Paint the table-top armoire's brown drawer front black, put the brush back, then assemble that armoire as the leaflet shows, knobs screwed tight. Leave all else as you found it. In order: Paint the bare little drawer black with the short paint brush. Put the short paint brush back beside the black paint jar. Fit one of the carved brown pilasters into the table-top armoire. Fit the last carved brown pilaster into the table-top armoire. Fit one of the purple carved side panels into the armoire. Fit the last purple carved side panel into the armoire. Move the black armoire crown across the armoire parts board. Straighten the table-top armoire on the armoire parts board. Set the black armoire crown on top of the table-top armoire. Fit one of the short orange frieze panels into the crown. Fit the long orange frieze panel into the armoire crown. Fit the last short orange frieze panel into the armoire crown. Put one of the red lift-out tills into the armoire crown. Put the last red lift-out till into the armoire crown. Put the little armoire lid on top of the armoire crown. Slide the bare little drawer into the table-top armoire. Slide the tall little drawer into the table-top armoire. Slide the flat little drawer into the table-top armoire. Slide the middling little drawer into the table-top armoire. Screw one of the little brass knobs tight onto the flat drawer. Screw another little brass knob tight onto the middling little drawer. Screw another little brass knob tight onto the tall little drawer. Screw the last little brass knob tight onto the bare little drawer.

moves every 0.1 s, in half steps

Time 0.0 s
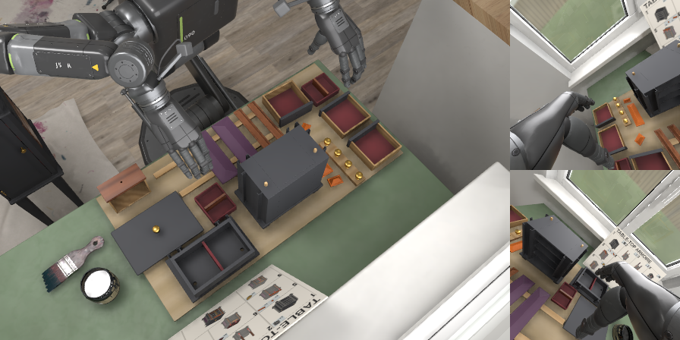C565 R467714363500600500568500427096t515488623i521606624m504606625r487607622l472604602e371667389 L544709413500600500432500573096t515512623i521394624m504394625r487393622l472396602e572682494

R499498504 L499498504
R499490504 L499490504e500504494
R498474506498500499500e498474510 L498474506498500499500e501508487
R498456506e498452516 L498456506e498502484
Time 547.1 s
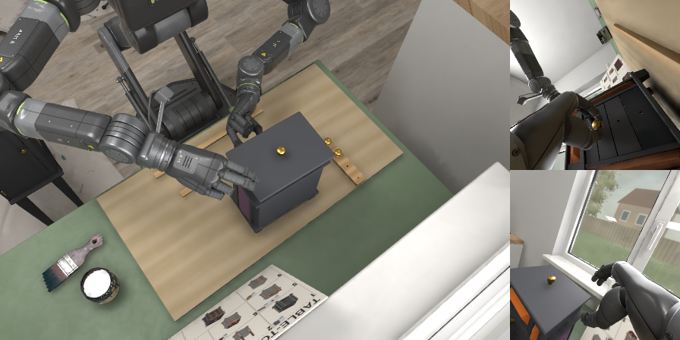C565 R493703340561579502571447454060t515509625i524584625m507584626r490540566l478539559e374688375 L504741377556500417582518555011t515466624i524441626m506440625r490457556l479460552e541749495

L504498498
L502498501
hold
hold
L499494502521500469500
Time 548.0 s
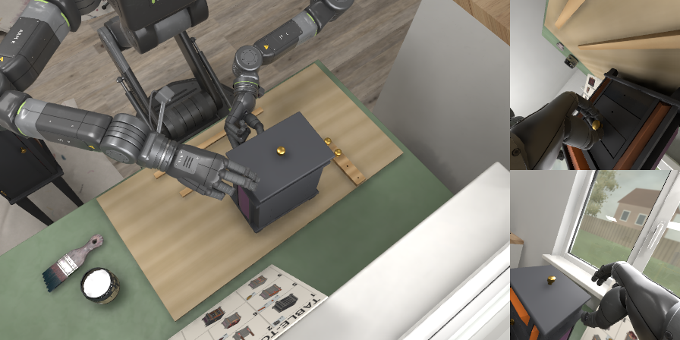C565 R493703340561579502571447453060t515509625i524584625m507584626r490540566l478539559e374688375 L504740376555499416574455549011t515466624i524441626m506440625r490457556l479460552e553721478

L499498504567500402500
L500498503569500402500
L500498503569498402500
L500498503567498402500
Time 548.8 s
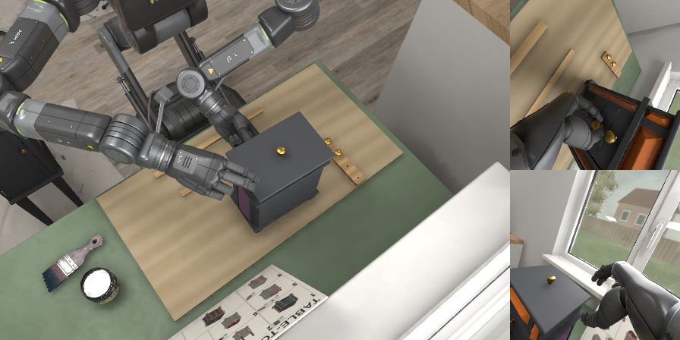C565 R493703340561579502571447453060t515509625i524584625m507584626r490540566l478539559e374688375 L504740376554500416453417470010t515466624i524441626m506440625r490457556l479460552e524698447

L499498504524498465500
hold
hold
hold
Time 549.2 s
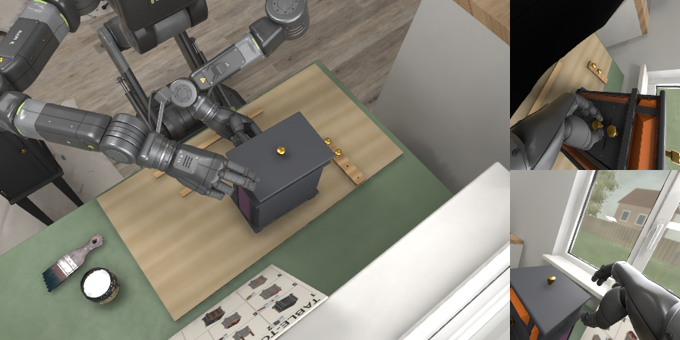C565 R493703340561579502571447454060t515509625i524584625m507584626r490540566l478539559e374688375 L504740376555500416441429461011t515466624i524441626m506440625r490457556l479460552e521701445

Lt501490497i499505498m500504498l500501501e499512502
L500498503495500506500t500497499i500502499m500501499l500500501e507524508
L500500503475500536500t500501500i500499500m500499500l500499500e533526520
L500500503452502566500t500502500i500499500m500499500l500499500
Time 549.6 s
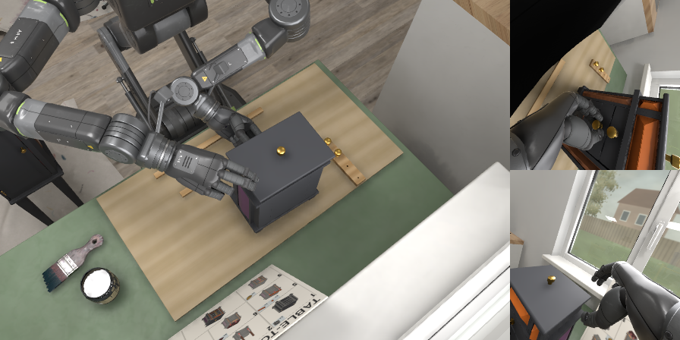C565 R493703340561579502571447453060t515509625i524584625m507584626r490540566l478539559e374688376 L504740376555500416449421466013t515467624i525440626m506439625r490457556l478461553e524705447

L502500504441502584500t500502500i499498500m500498500
L502498504439500587500t500502500i500497500m500497500
L500498503436500587500i500497500m500498500
L499498502436500587500t501502500m500499500
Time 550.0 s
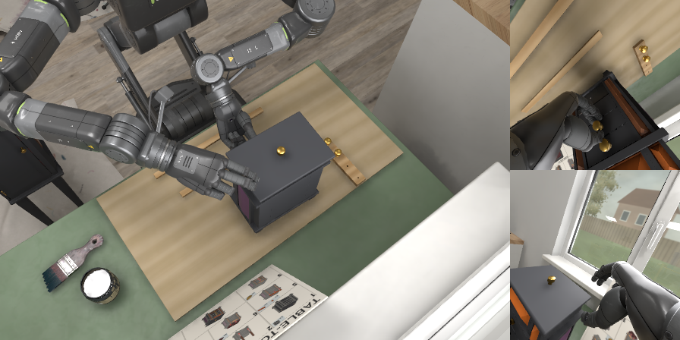C565 R493703340561579502571447454060t515509625i524584625m507584626r490540566l478539559e374688375 L504741376556498417507400506018t514470624i524437626m506437625r490457556l478460553e538715460

L499498502436500587500m500501500
L498498503436500587500t501502500
L499498504437500586500t501500500i500498500m500500501r500502504l501501502
L498496503437500586500t500499500i499499500r500501503l501501504
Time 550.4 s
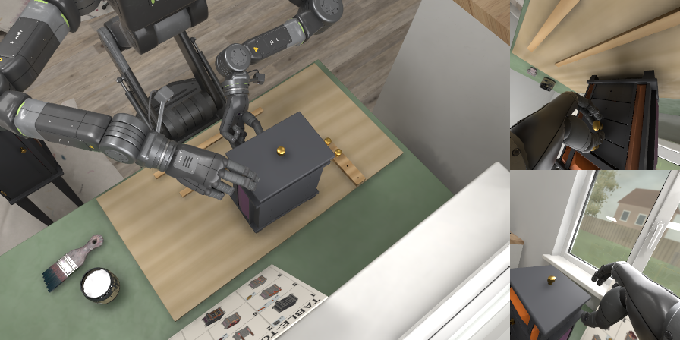C565 R493703340561579502571447454060t515509625i524584625m507584626r490540566l478539559e373688375 L504740376558498419561435545020t515472624i524436626m506437625r490458557l478460553e545732477

L498498503438498588500r500502507l501500503
L496498502438498588500i500501499l501500502
L498496503440498585500r500500504l501500502
L498498503442498579500r500500502l500500502
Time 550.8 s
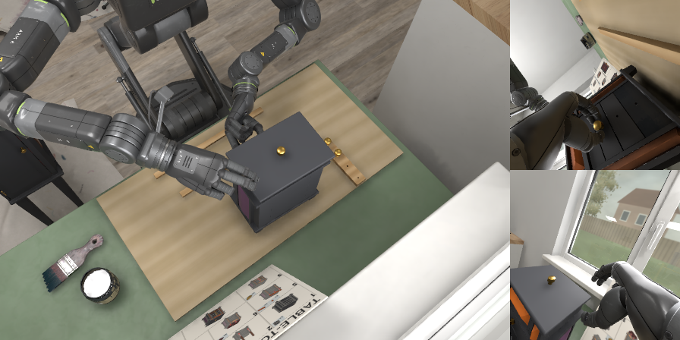C565 R493703340561579502571447454060t515509625i524584625m507584626r490540566l478539559e373688375 L504740376560502420580507560019t515471624i524436625m506437626r490460563l479461557e531756495

L499502504461498551500r500500502l500500502
L501506506m500499500l500500502
Lr500500502
L502500501500500500500
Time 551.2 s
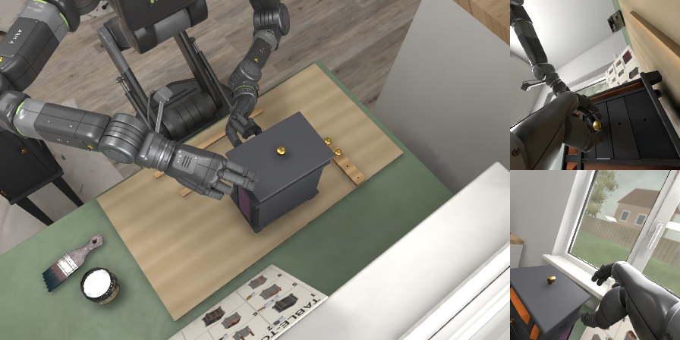C565 R493703340561579502571447453060t515509625i524584625m507584626r490540566l478539559e374688375 L504740376560502420575534557019t515471624i524436625m506436626r490460565l478461559e515766501

hold
hold
Lt500495500i500504501m500506500
hold
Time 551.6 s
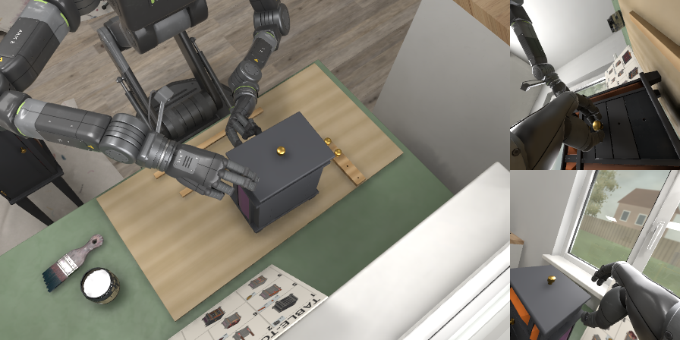C565 R493703340561579502571447454060t515509625i524584625m507584626r490540566l478539559e374688375 L504740376560503420575534557016t515469625i524438626m506438626r490459566l478461559e515766501

Lt500495500i499505500m500506500
Lt500500499i499508499m500501499
Lt501493498i499505498m500504498r500500499
Lt501486496i499506498m500506497r500500497l501499498
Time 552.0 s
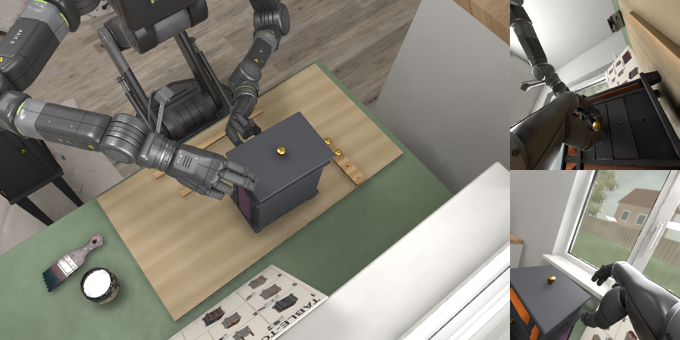C565 R493703340561579502571447453060t515509625i524584625m507584626r490540566l478539559e374688375 L504740376560503420575534557013t515469625i524441626m506441625r490459566l478461559e515766501

Lt502485496
Lr500500497l501499497
L499496502508500486500i499506498r500500497
L497496500530500455500l500500498
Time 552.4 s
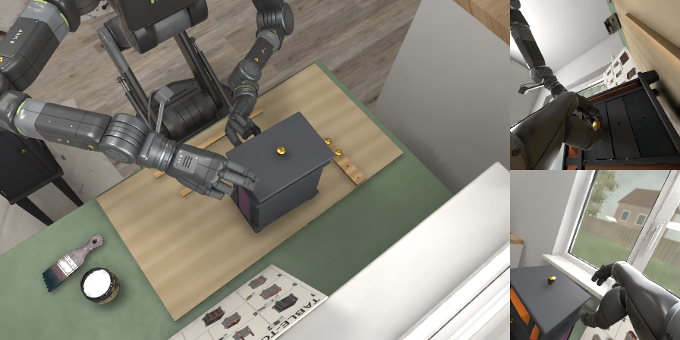C565 R493703341561579502571447454060t515509625i524584625m507584626r490540566l478539559e374688375 L504740376561502420577526559011t515467624i524441626m506441625r490459562l479460556e518765500

L502498501549500426500t501487496r500500497l500500498
L503500502558500414500t500485495i498507498m500506498l500500498
L503502502562500412500t500483494i498508497m500506497r500499497l500499498
L500500503562500412500t500482494i498509497m500507497r500499497l500499498
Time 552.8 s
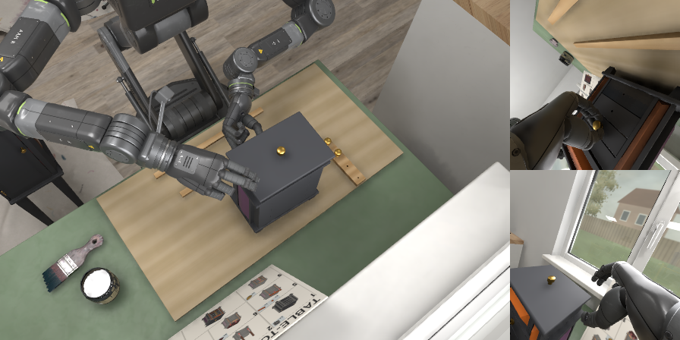C565 R493703340561579502571447453060t515509625i524584625m507584626r490540566l478539559e374688375 L504740376560496420570453555011t515467624i524441626m506441625r490459559l478459554e542742485

L500498503562500412500l500499498
L500498503561500413500r500499498l500499498
L502498504562500412500l500499498
L502498504561500413500
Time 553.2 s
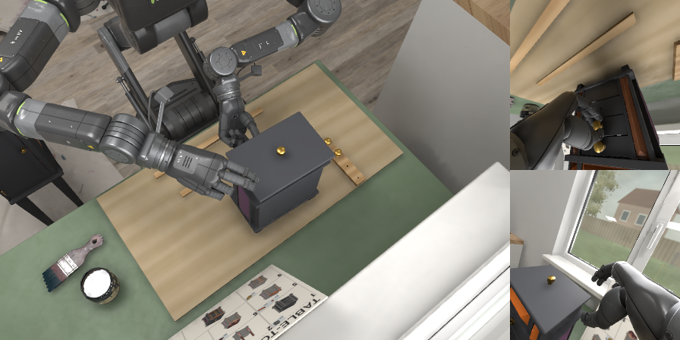C565 R493703340561579502571447453060t515509625i524584625m507584626r490540566l478539559e373688375 L504741376556493417521405522011t515467624i524441626m507441625r490458557l478458551e542722466

L500498503559498412500r500499499
L500498503561498410500
L502496501559498412500e434474445
L503496502558498414500e434518465
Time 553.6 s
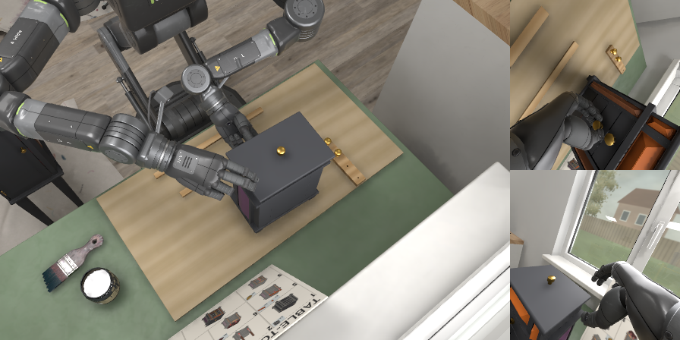C565 R493703340561579502571447453060t515509625i524584625m507584626r490540566l478539559e374688375 L504741376552493415457411481011t515467624i524441626m507441625r490457556l478458551e531711453

L502496504551498426500e443536479
L500496503529500459500
hold
Lt501484495i499507498
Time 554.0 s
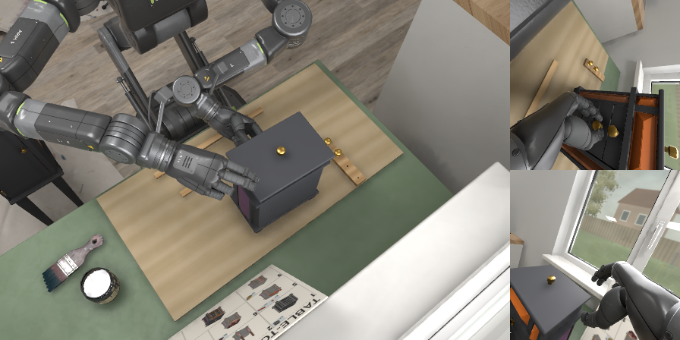C565 R493703340561579502571447454060t515509625i524584625m507584626r490540566l478539559e374688375 L504740376550496414436431467011t515467624i524441626m507441625r490457556l478458551e524715450

L500498503t501488496i499506498m499506498
Lt501489497i499505498m499505498
Lt500495499i499502499m500502499e496510502
L500498503498500503500t500501500i499500500m501500500e498520506
L500498503480500530500i500499500m501499500e510538520
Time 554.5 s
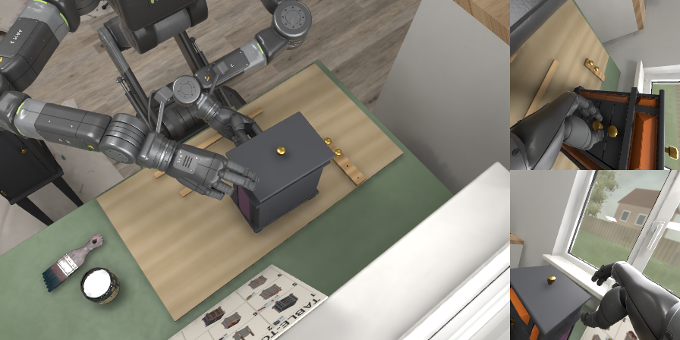C565 R493703340561579502571447454060t515509625i524584625m507584626r490540566l478539559e374688375 L504740376550496414437430467013t515468625i524440626m506440626r490457556l478458551e523717451

L500498503457500563500t500502500i500498500m500498500e530540533
L500498503444500583500t500502500i500498500m500498500
L499498502441500588500t500502500i500497500m500497500
L499498502441500588500
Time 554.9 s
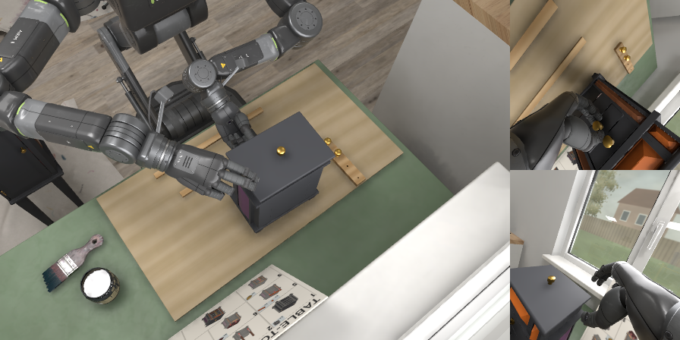C565 R493703340561579502571447454060t515509625i524584625m507584626r490540566l478539559e374688375 L504741376554494416484401497017t514470625i524438626m507438626r490457556l478458551e531727460

L499498502439500590500t501501500i500498500
L499498502439500587500
L498498503439500587500
L498498503438502588500r500500503l501502503
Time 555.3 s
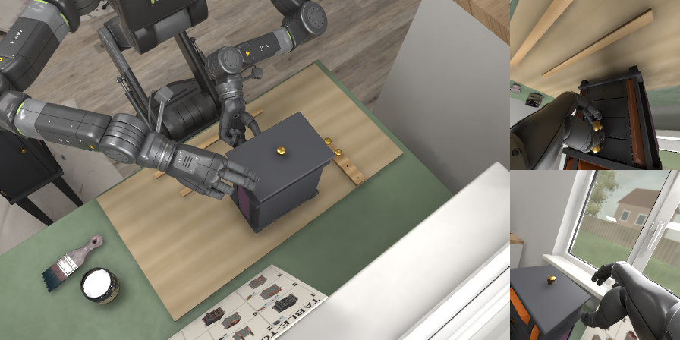C565 R493703340561579502571447454060t515509625i524584625m507584626r490540566l478539559e374688375 L504741376559495419545419538020t515471624i524436626m507436626r490457556l478458551e536741476

L499496504439502587500r500501504l500501503
L499496504439500587500r500502507l501502506
L498498503438500588500t500499500r500501504l500501504
L496498502438502588500r499499504e377594575
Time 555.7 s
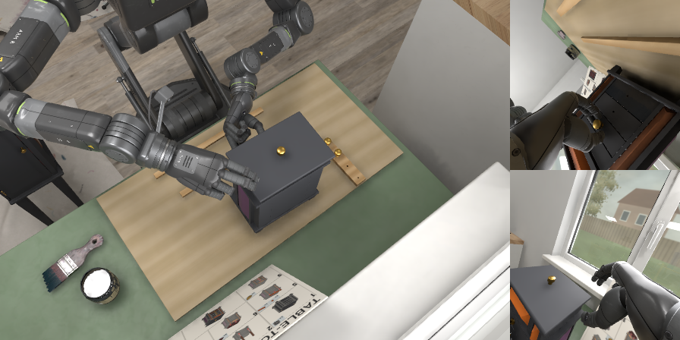C565 R493703340561579502571447454060t515509625i524584625m507584626r490540566l478539559e374688375 L504740376561500421578483560020t515471625i524436626m507436626r490459562l478460556e527758493

L496498502439502587500r500500502l500500502
L499500504457500560500r500500502
Ll501500502
L502500501r500501501
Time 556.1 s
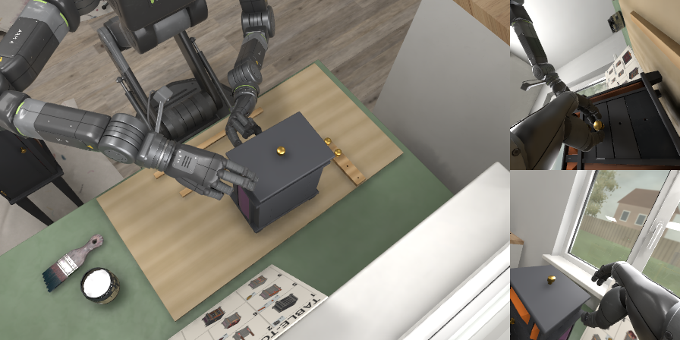C565 R493703340561579502571447453060t515509625i524584625m507584626r490540566l478539559e374688375 L504740376560503420575534557019t515470625i524436626m507436626r490459564l478460558e505770502

L502500501r500501501
hold
hold
Lr500500501
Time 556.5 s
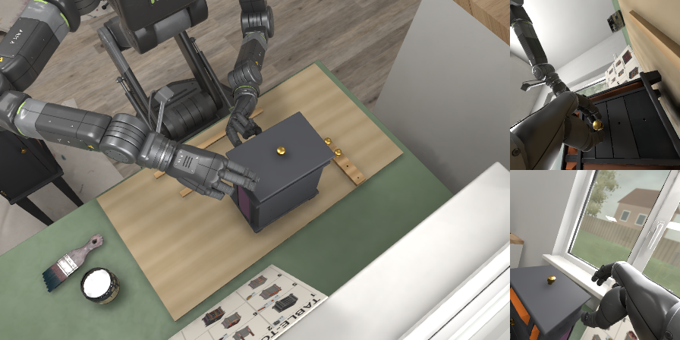C565 R493703340561579502571447454060t515509625i524584625m507584626r490540566l478539559e374688375 L504740376560502420575534557019t515470625i524436626m507436626r490460565l479460559e504770502

L496498502
hold
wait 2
L500498503499500502500t500495500i500506500m500506500
hold
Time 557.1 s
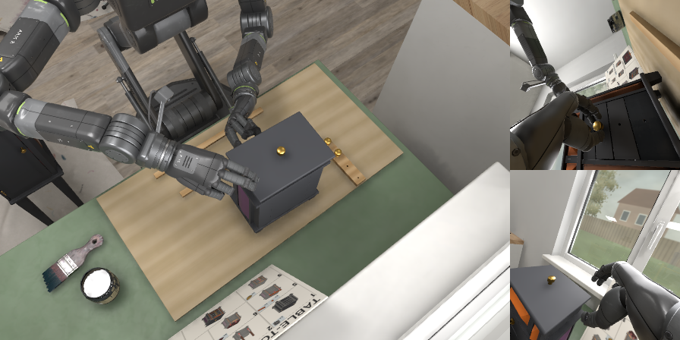C565 R493703340561579502571447454060t515509625i524584625m507584626r490540566l478539559e374688375 L504740376560502420575534557018t515470625i524437626m507437626r490460566l479460559e503770502

Lt500499500i500507500m500507500
Lt500498499i500503499m500502499
Lt501491497i499504498m499504497r500500499
Lt502483495i498506497m499506496r500500497l500500498
Lt502479493i498508497m499509496
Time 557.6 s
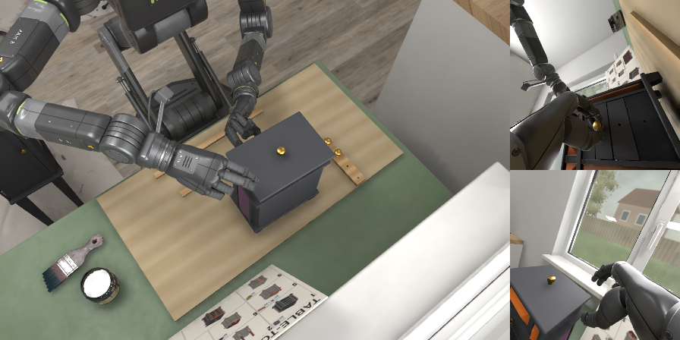C565 R493703340561579502571447453060t515509625i524584625m507584626r490540566l478539559e374688375 L504740376560503420574535557012t515468624i524441625m506441625r490460565l479460559e503770502

Lt502481494r500500497l501500497
L499496502508500486500r500500497
L499496502531500453500i498509497r500500497l501499498
L500496500550500425500r500500497l500500498
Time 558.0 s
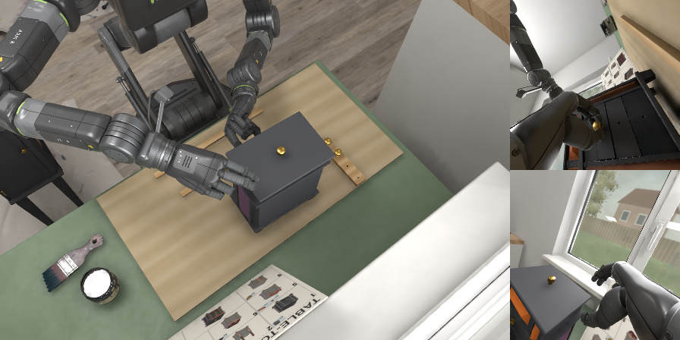C565 R493703341561579502571447454060t515509625i524584625m507584626r490540566l478539559e374688375 L503740376561501420578518560011t515467624i524442625m506442625r490460561l479460556e513767500

L502498501558500414500e640408431
L502500501562500412500t501482494m500507497r500500497l500500498
L500500503562500412500
L500498503561502410500
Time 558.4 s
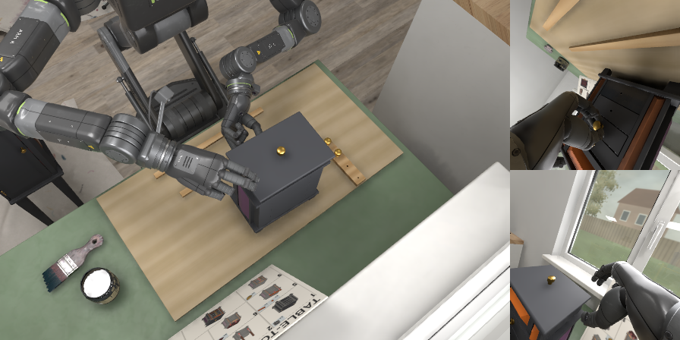C565 R493703340561579502571447453060t515509625i524584625m507584626r490540566l478539559e373688376 L504741376560496420566445552011t515467624i523441625m506442625r490460559l479460553e535748484

L500498503561500410500r500499498l500499498
L503498502562500412500
L502496501561500413500
L502496501559500412500r499499499l500499499
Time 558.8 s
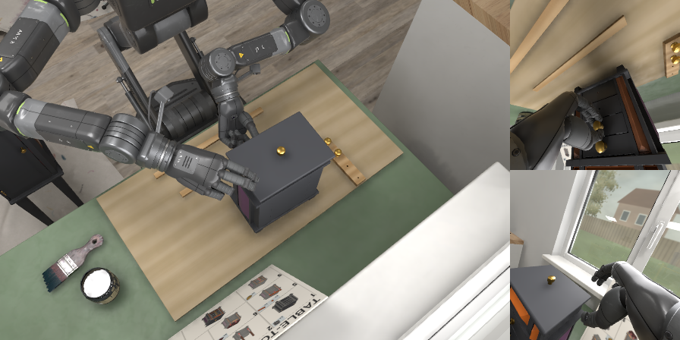C565 R493703340561579502571447453060t515509625i524584625m507584626r490540566l478539559e374688376 L504741376555493417513402517011t515467624i523441625m506442625r491459557l478459551e536731466

L500498503559498412500
L500496503559498412500
L500496503561498410500t500481494r500498499e445454443
L502496501551498426500e449484464
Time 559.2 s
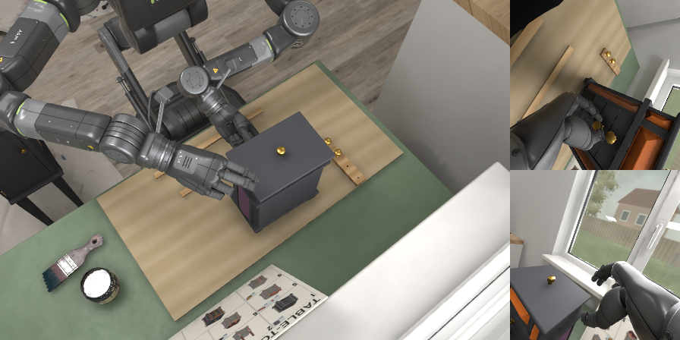C565 R493703340561579502571447453060t515509625i524584625m507584626r490540566l478539559e374688375 L504741376551494414450416476011t515467624i523441625m506442625r490458556l478458551e527719453

L499496502529498459500
hold
hold
hold
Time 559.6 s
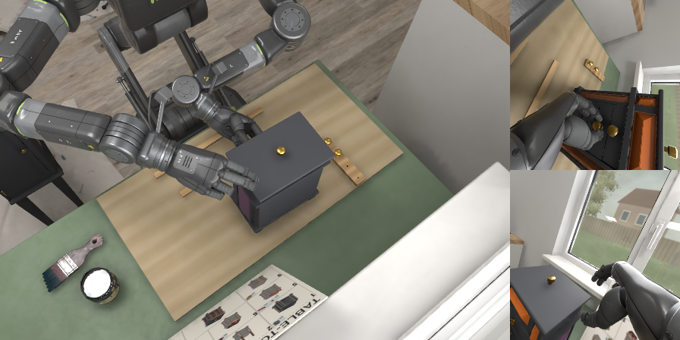C565 R493703340561579502571447454060t515509625i524584625m507584626r490540566l478539559e374688375 L504740376551495414436431466011t514467624i523441625m506441626r490457555l478458551e523719451

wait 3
L502500501
hold
hold
Lt501489497i499505499m500505498e499508502
